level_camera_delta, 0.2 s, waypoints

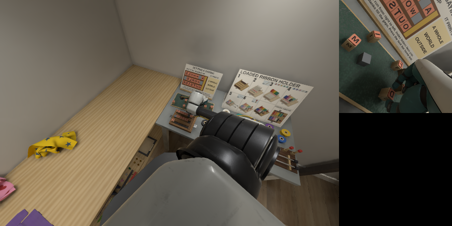R 233 693 531, 25 96 -12, 41 0 91, 13, tips 16 27 124, 15 67 126, 7 43 74, -10 40 66, -21 39 59. Base. Head -44 55. Camera 737, 0 82 57, 100 0 0

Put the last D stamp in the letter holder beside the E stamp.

R500507499500500500500t500500500i500500500m500500500r500500499l500500499 B500500500 E501500
